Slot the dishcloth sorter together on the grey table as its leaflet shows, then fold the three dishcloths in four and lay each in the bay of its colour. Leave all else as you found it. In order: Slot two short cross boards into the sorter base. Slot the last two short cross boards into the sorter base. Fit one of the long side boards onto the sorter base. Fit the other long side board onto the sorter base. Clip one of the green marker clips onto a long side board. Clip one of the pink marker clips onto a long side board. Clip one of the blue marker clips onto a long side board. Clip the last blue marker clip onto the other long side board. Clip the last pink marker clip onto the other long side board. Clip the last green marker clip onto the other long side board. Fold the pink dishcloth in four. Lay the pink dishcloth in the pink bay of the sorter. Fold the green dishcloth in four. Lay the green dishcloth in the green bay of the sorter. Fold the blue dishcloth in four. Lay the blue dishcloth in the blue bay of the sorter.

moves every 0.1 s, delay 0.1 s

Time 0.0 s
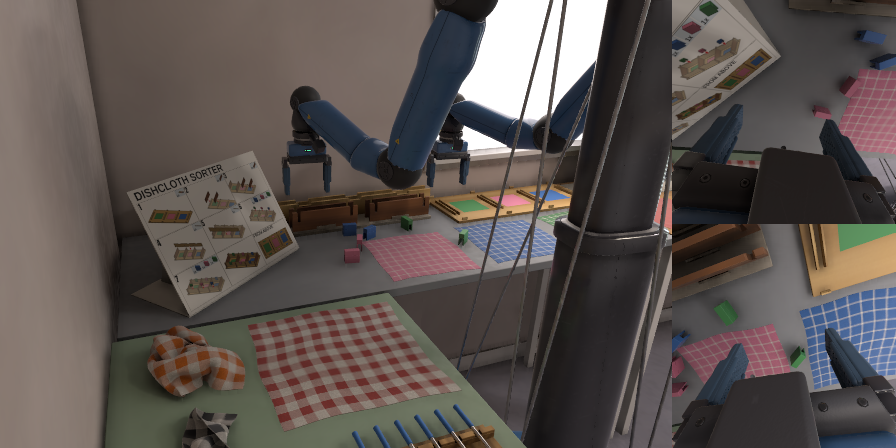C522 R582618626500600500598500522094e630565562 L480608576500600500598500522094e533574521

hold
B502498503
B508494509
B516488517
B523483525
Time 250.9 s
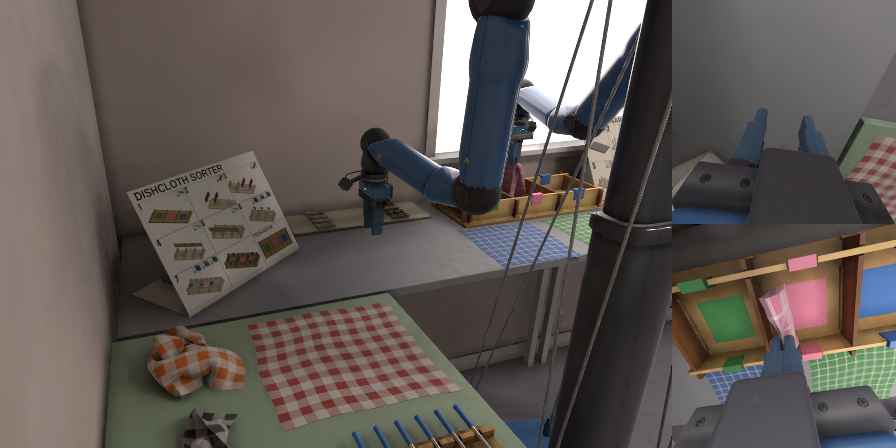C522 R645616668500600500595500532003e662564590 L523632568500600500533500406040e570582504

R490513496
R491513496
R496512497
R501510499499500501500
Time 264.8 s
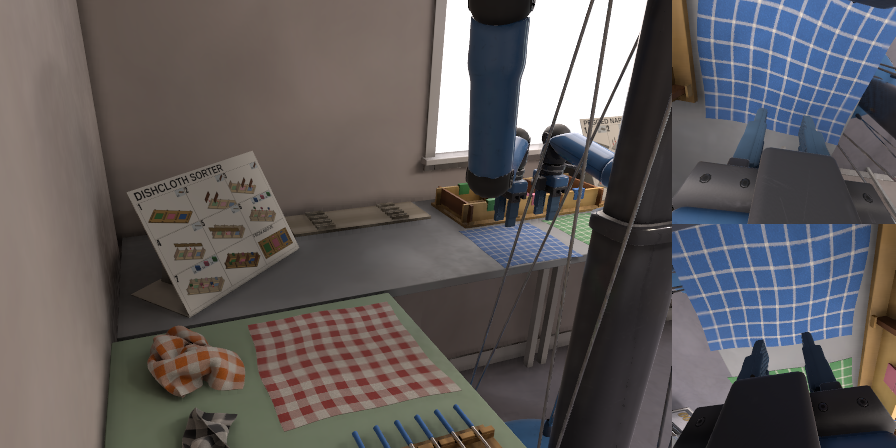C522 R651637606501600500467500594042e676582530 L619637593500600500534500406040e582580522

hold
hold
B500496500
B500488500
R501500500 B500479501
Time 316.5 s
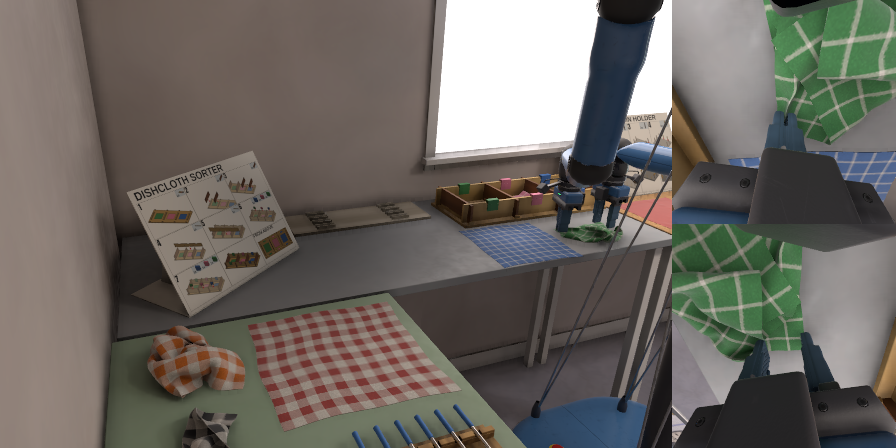C522 R706650625500600500462500592040e746582556 L672654620500600500501500400002e647580545

R503504501500502500500
R504505501500502500500
R503504501500502500500
R501503501
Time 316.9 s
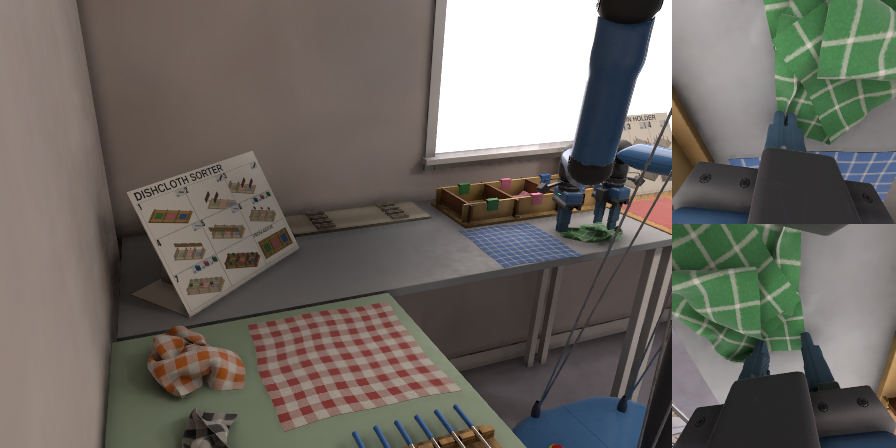C522 R708652625500600500465500594037e746582555 L672654620500600500501500400002e647580545

hold
hold
hold
R500501500
hold
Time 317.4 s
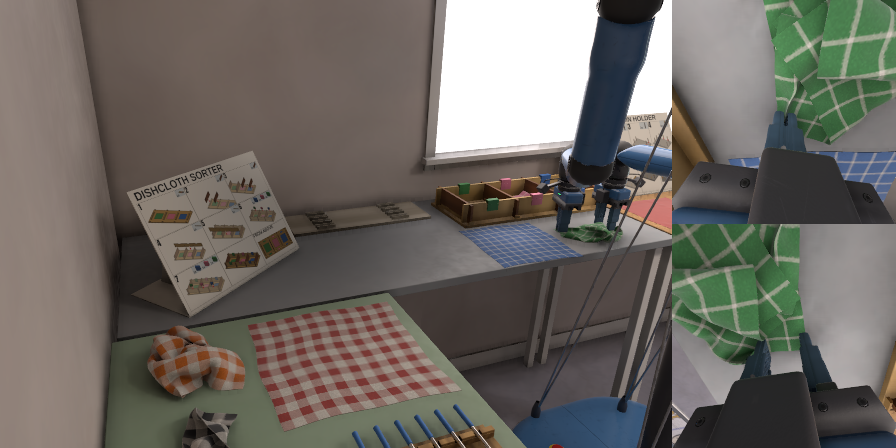C522 R708653625500600500465500594037e746582556 L672654620500600500501500400002e647580545

R500502500
hold
R500501501
R500502501500500500497
R500502500500500500494
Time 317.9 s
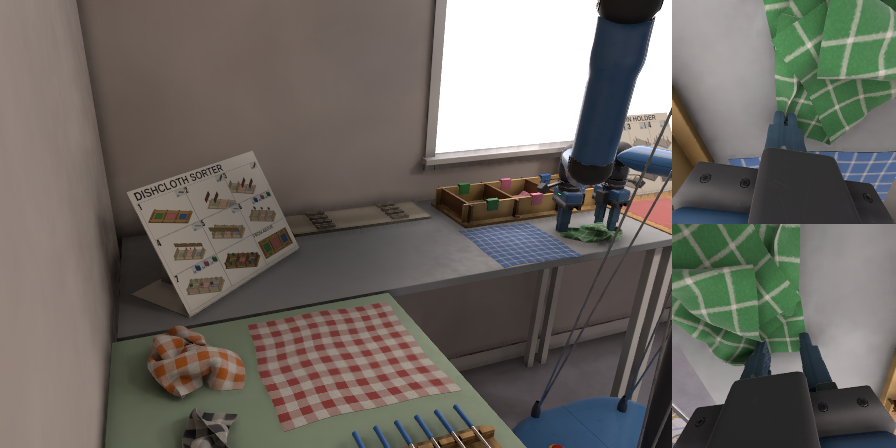C522 R708653625500600500465500594037e745582556 L672654620500600500501500400002e647580545

hold
hold
R500502501
R500503501500500500497
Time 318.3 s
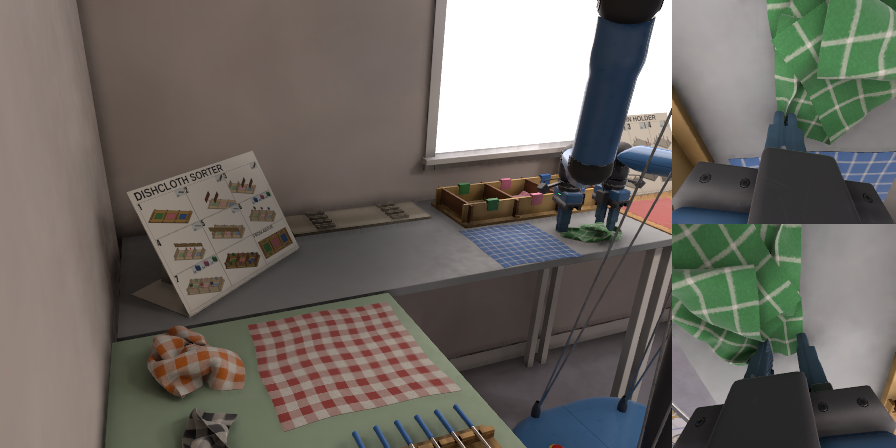C522 R708653625500600500465500594031e745582556 L672654620500600500501500400002e647580545

hold
R500502501
hold
R500502501500500500496
hold
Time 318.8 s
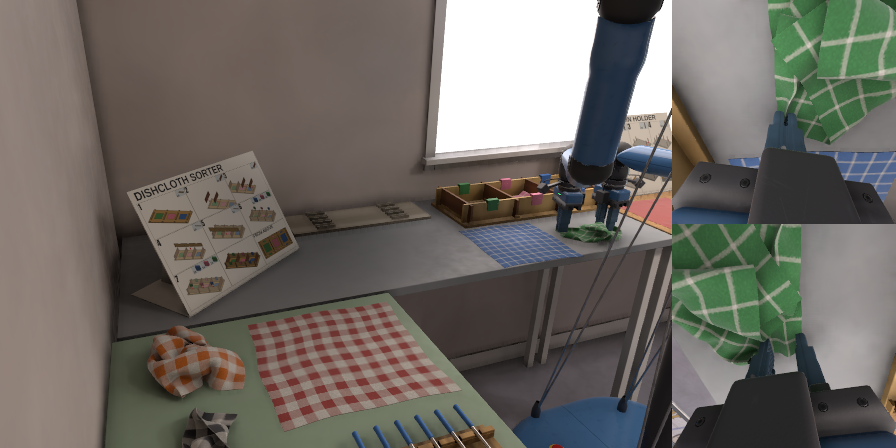C522 R708653625500600499465501594025e745582556 L672654620500600500501500400002e647580545

hold
R500503501
R500503501501500500497
R500502501
hold
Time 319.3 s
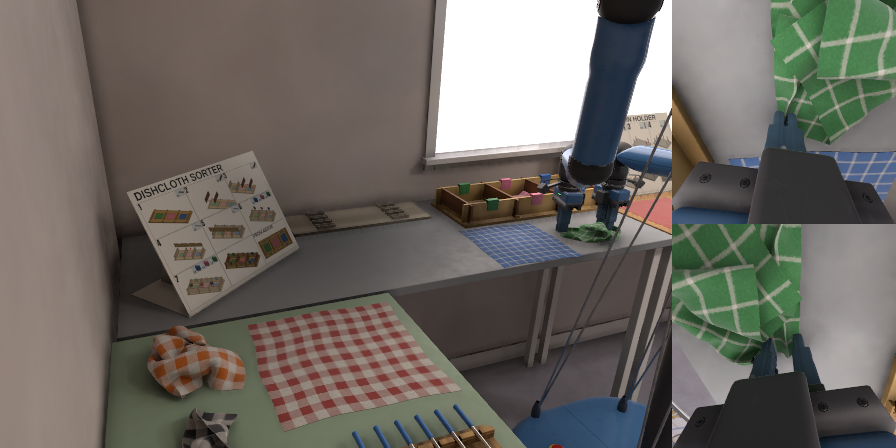C522 R708653625500600499465500594022e745582556 L672654620500600500501500400002e647580545

hold
R500503501500500500495
hold
R500502501
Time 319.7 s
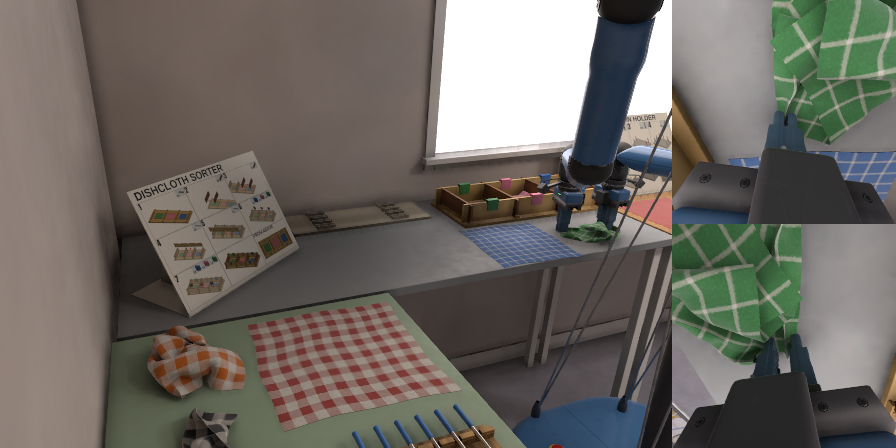C522 R708653625500600499465501594017e745582556 L672654620500600500501500400002e647580545

hold
R500502501501500500497
hold
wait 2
R501503501500500500496
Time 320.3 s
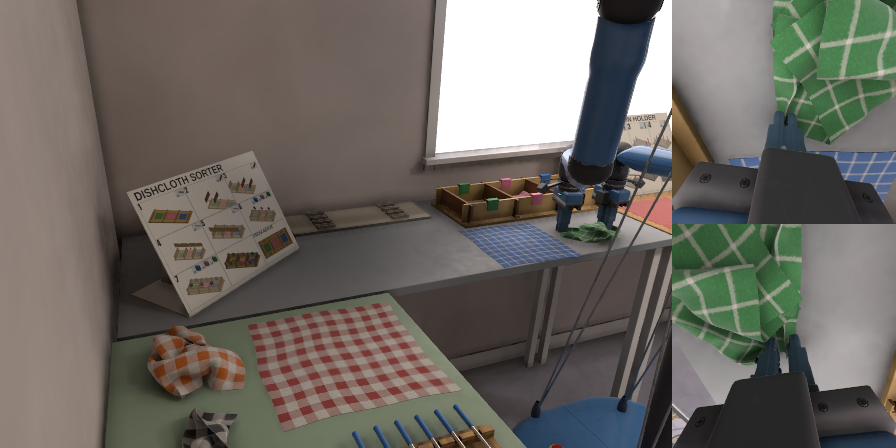C522 R708653625500600500465500594015e745582556 L672654620500600500501500400002e647580545

hold
hold
hold
R500502501500500500497
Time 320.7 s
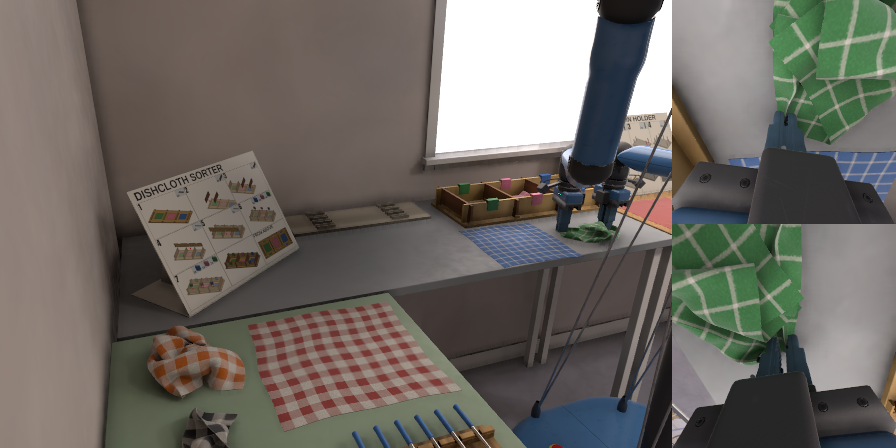C522 R708653625499600499465500594007e745582556 L672654620500600500501500400002e647580545

hold
hold
R500503500
R500503500501500500497
hold
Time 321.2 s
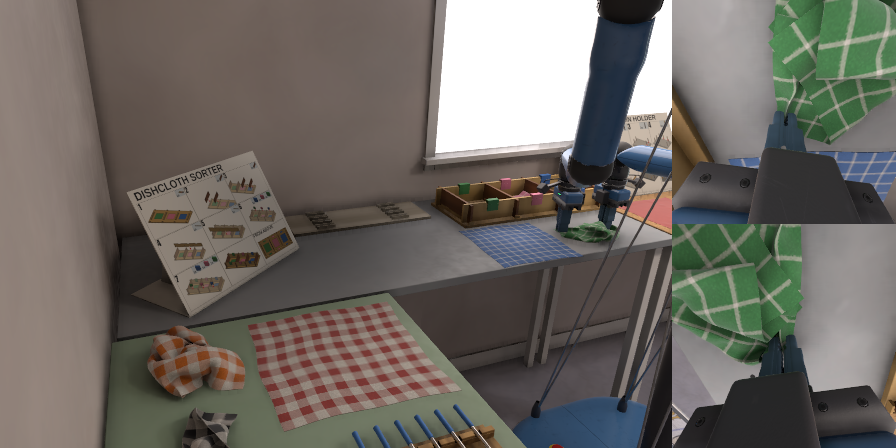C522 R708653625499600500465500594003e745582556 L672654620500600500501500400002e647580545

R501502500500500499504
hold
R500503501500500500495
hold
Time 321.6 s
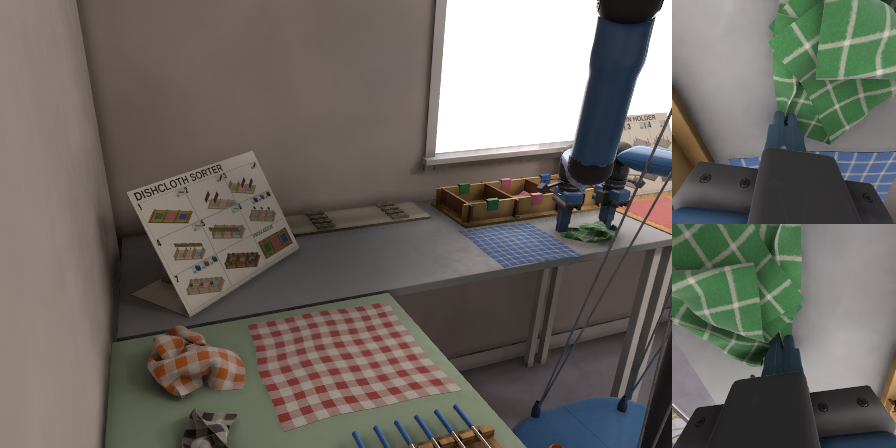C522 R708653625500600500465500594004e745582556 L672654620500600500501500400002e647580545

hold
hold
hold
R500502500
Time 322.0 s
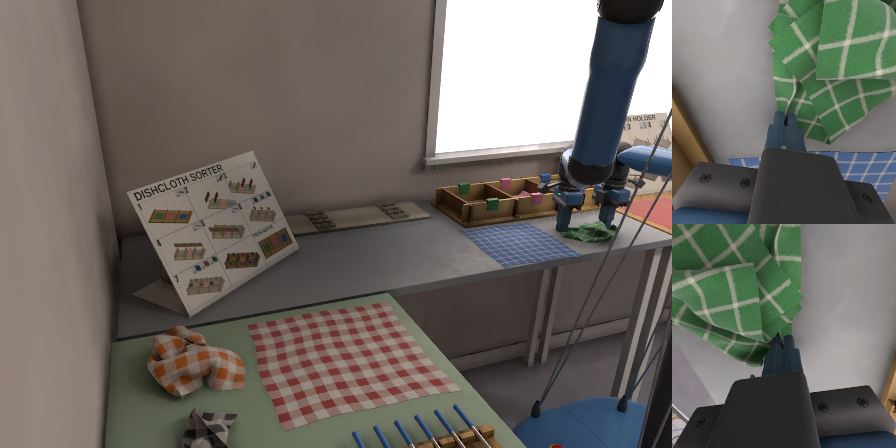C522 R708653625499600500465500594003e745582556 L672654620500600500501500400002e647580545

hold
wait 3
R501500501 L499501499500499500500
R502497502 L499497499500498500500
R503491504500501499500 L498491499500496500500
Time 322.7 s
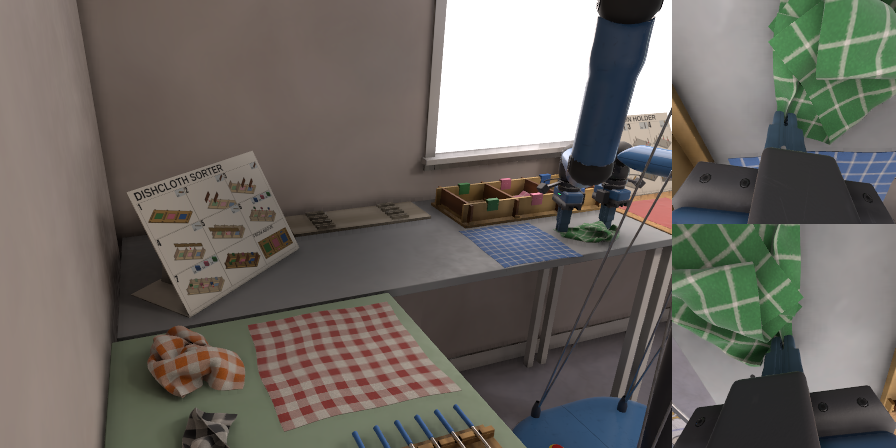C522 R708653625499600500465500594002e745582556 L672653619500600500502500400002e647580545

R504485506 L498484500500494500500
R505481509501501500500 L497481500500493500500
R507480511502501501500 L497481501501492500500
R508480513503500501500 L496482502502492500500
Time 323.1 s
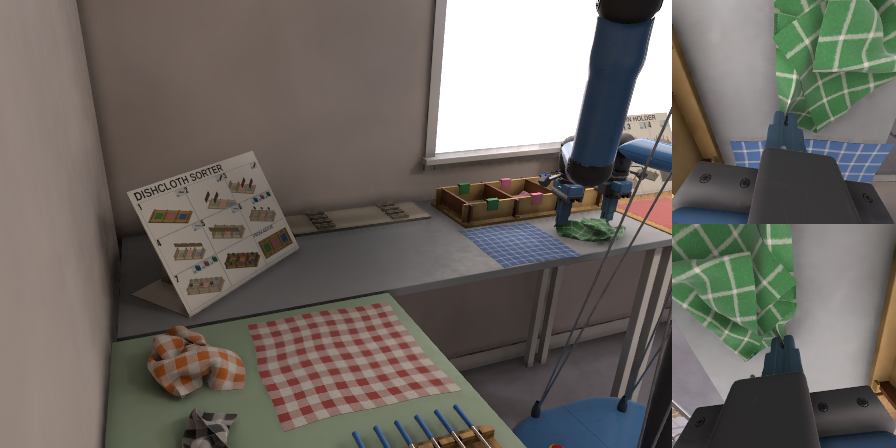C522 R711644630499600502467498594002e745582556 L671644620500600502514502401002e646581543

R508481514503500500500 L496482502502492501500
R507481515503500500500 L495482502502491501500
R507481515502500501500 L495483502503491501500
R507481514502500501500 L496483503503492500500
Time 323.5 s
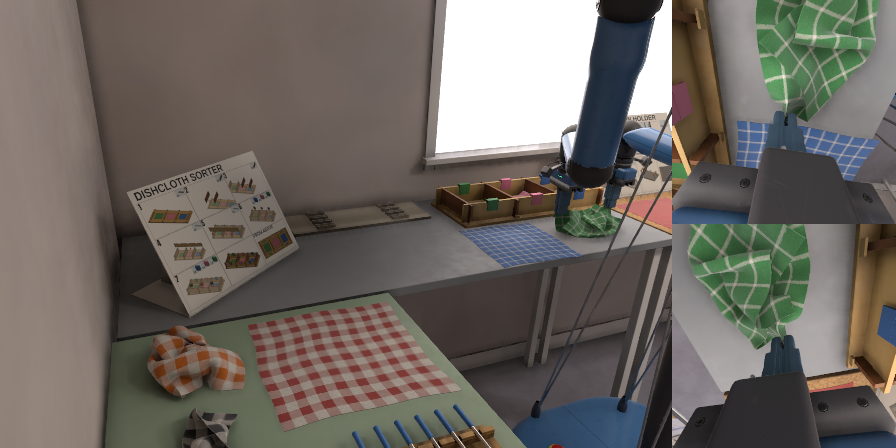C522 R714637635498600505467495594002e744582558 L669638621499600505525505403002e645581541

R506481513503500501500 L496481504502492500500
R504480513504500501500 L496480505502494501500
R502479512504500501500 L497479507503497502500
R501478512503500501500 L497478509504499502500
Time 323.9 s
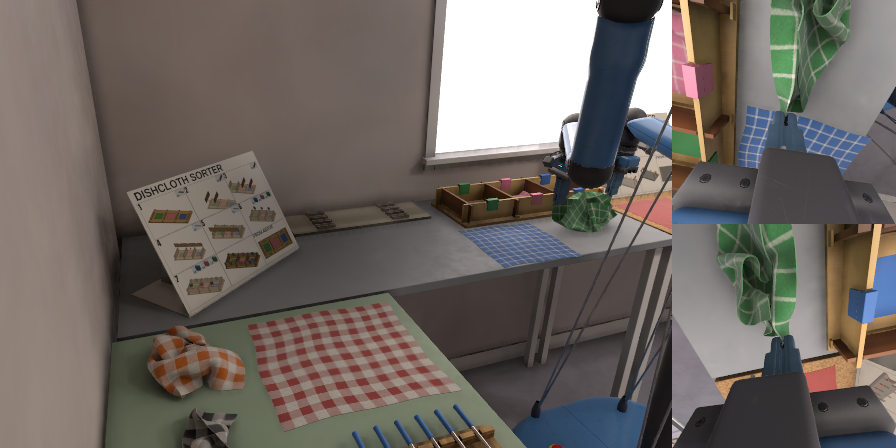C522 R716628641497599510467489594002e743582560 L667629623497600509533510406002e646581542

R501478512503500501500 L497477510504500501500
R500477512504500501500 L497477511504500501500
R499478511504500501500 L497477511504500502500
R499478511503500501500 L497477511503500502500
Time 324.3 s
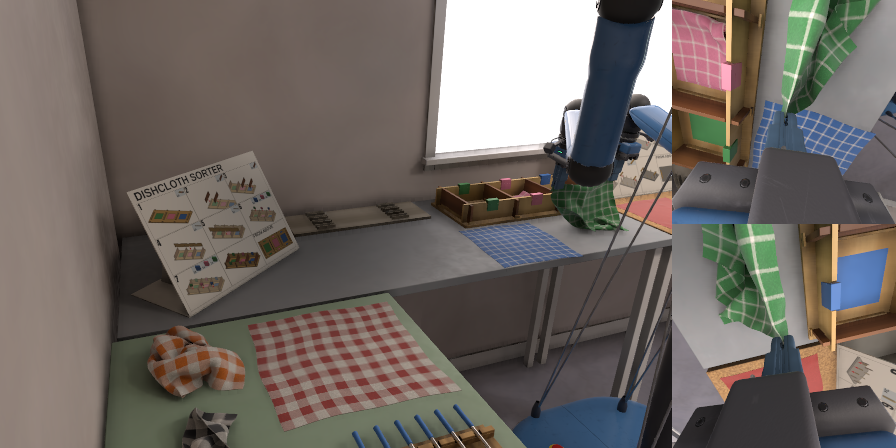C522 R716617647495599516467483593002e742582564 L666617628495599516533517407002e646580545

R499477511503500502500 L497477511503500501500
R498478511503500502500 L497477512504500501500
R497478512503500501500 L497477512503500501500
R497477512503500501500 L496477512503500501500
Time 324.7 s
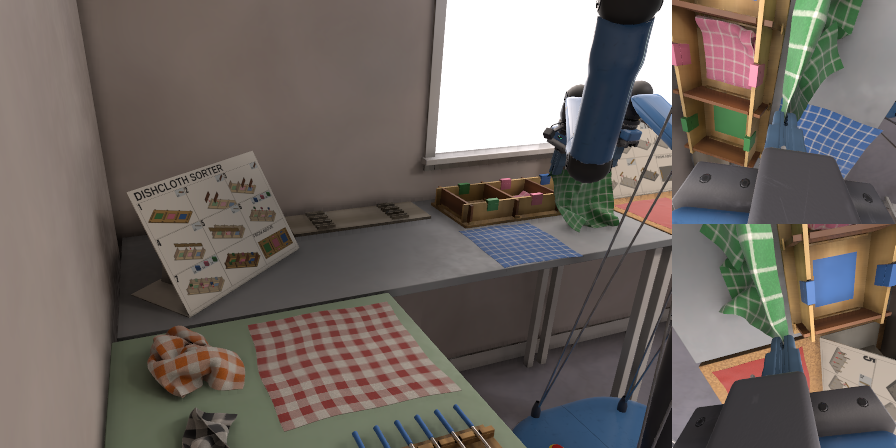C522 R715608651493598520467479592002e740582569 L665608633494598520533521408002e647579549

R497478511503500501500 L496479511503500501500
R497482510503500501500 L497481509503500501500
R498486507 L498485507502500501500
R498490505502500500500 L499490505501500501500
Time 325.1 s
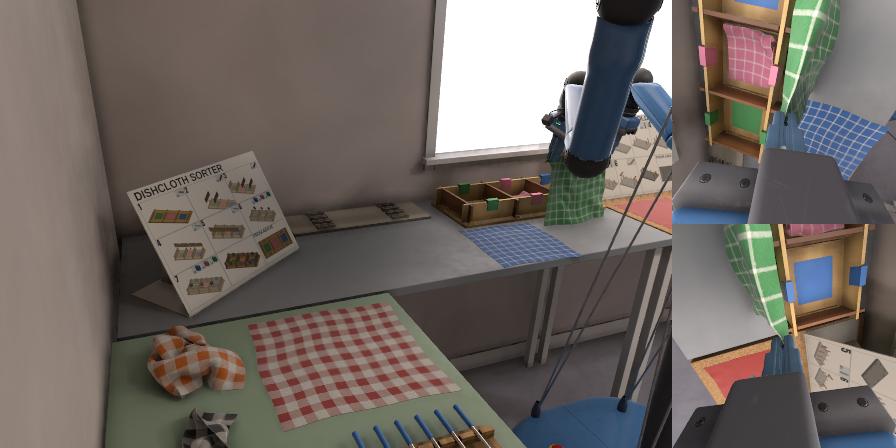C522 R714600655492597523468475591002e739581574 L663600637492597524533525409002e648578554

R499494503 L499494503
hold
R500499500 L500499500
hold
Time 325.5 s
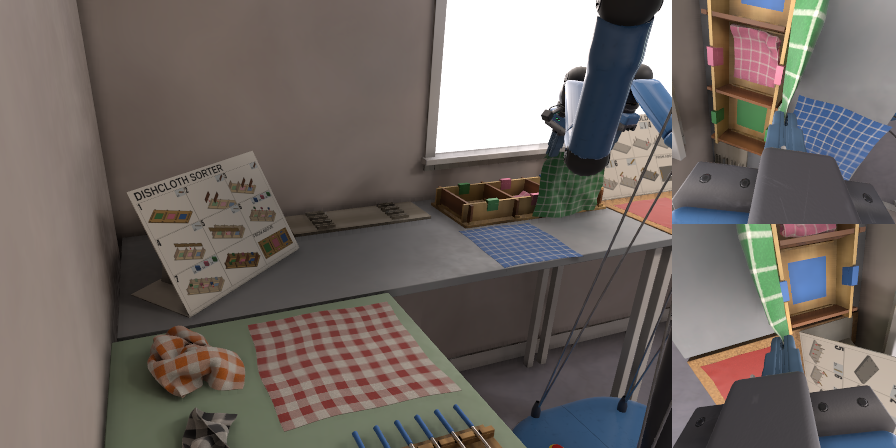C522 R714598656492597525468474591002e738581575 L663599638492597524532525409002e649577555

hold
L500500500
hold
hold
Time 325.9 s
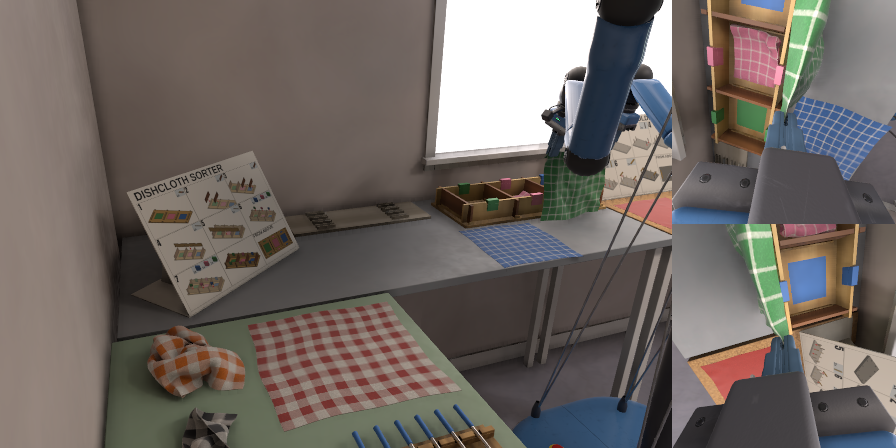C522 R714598656492597525468474591002e738581575 L663599638492597524532525409002e649577555

hold
hold
hold
hold
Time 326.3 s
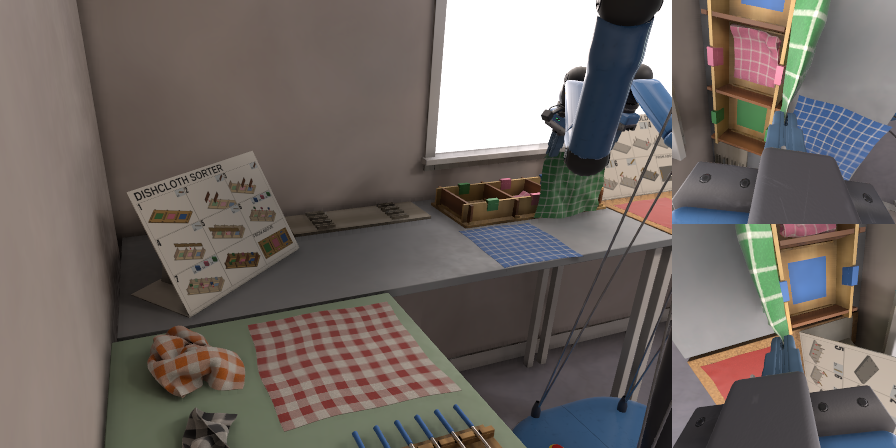C522 R714598656492597525468474591002e738581575 L663599638492597524532525409002e649577555

hold
hold
hold
hold
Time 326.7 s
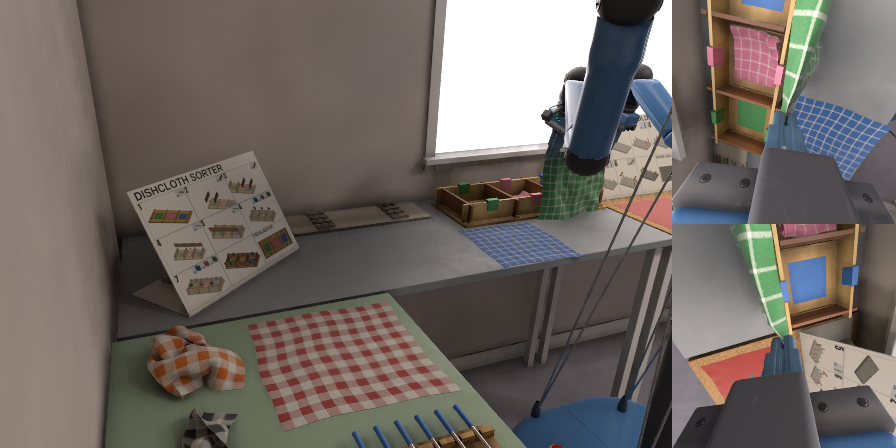C522 R714598656492597525468474591002e738581575 L663599638492597524532525409002e649577555

R500501499 L500501499
R501503497 L501503497
R502507494 L502507494501500500500
R503510491500500501500 L503510491
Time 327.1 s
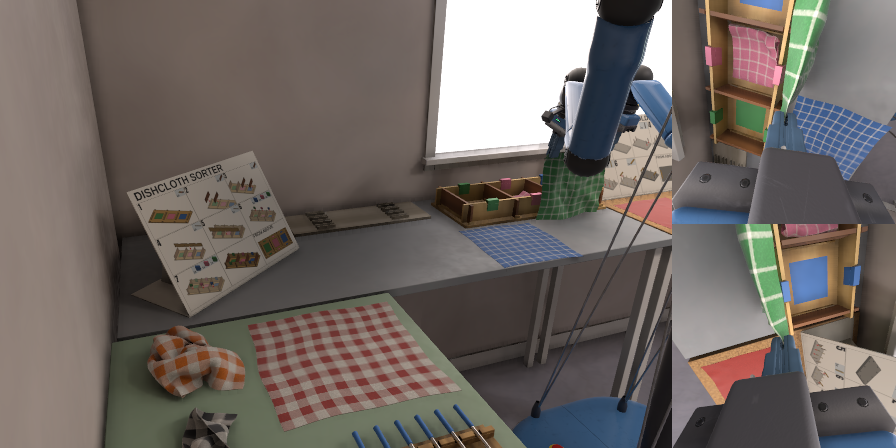C522 R714600655492597525468474591002e739582573 L664600637492597524532526409002e648578553

R504512488 L504511489
R505512487 L505512487
R505513487 L505513486
R505513486 L505512486
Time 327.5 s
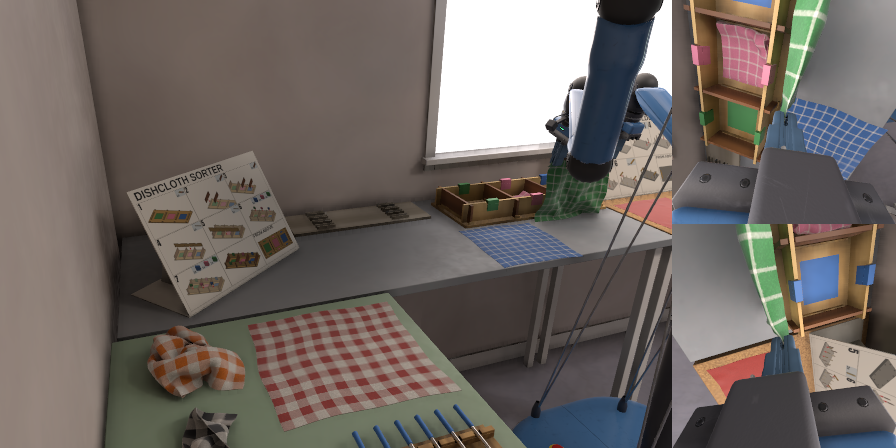C522 R716606649491597524468474591002e741582565 L666606631492597525532526409002e647580547

R505512486 L505512487
R505512486 L505513486
R505513486499500500500 L505513486499499500500
R505513486498500499500 L505513486
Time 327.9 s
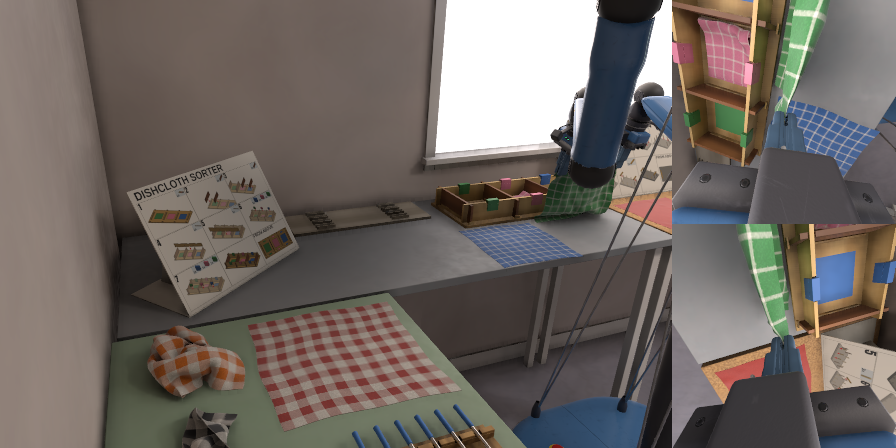C522 R718611643491597524468474591002e743582557 L668611625492597524533526409002e646581540

R505514486 L505513487499500500500
R505514487 L505513487
R505513487499500500500 L505513487498500499500
R505513486498500500500 L504514486
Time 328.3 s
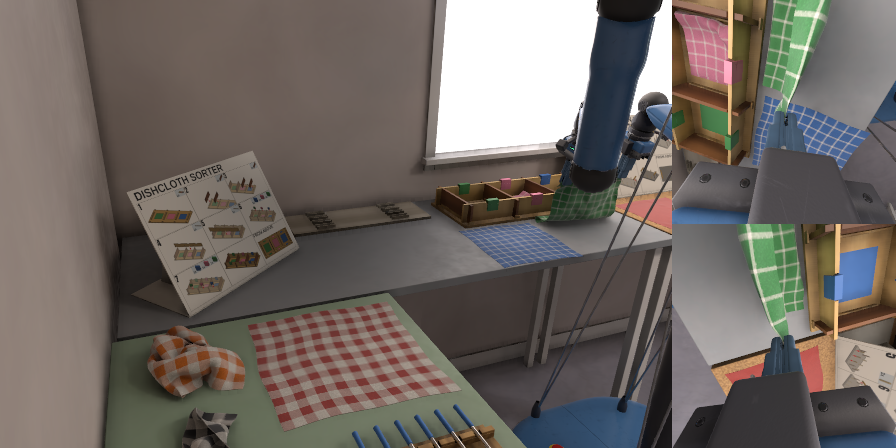C522 R720618637492597522468477592002e745582550 L670618619492597522533523409002e645582535

R505514486498500499500 L505514486499500499500
R505514487 L505514486498500499500
R505514487499500499500 L505513487
R505514486498500499500 L505514487498500499500
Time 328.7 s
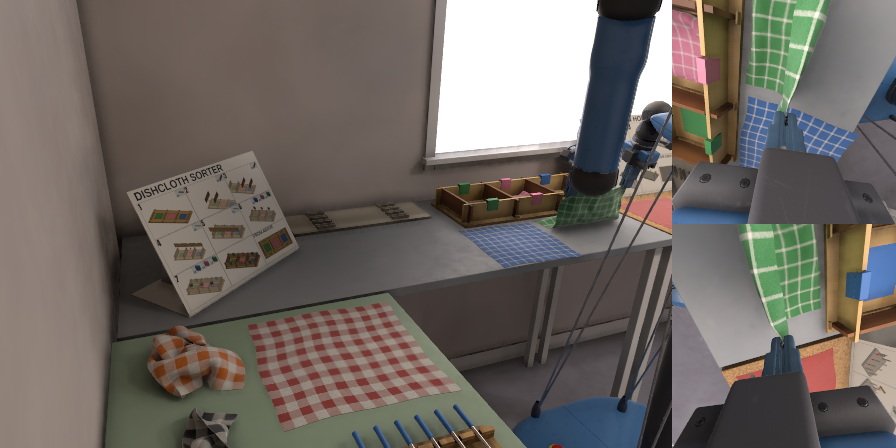C522 R722624631493598520467479592002e747580544 L672624613493598520533521408002e643582531

R505513487 L505514487
R505513487498500500500 L504513488498500499500
R504512489 L503511489
R503509491499500499500 L503509492499500500500
